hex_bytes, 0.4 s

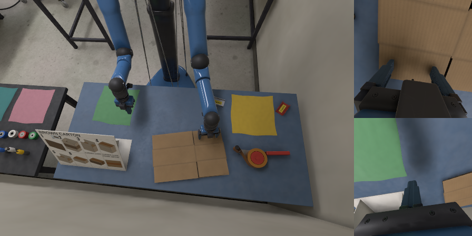R -340 931 390, -2 98 -21, 100 0 -9, 0. L 127 1042 259, 1 99 -14, -100 0 -10, 94. Base. Camera 1067, -6 94 34, 100 6 0

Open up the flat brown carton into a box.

800800800800800800FED72D8917F47FE80F83F000800800800
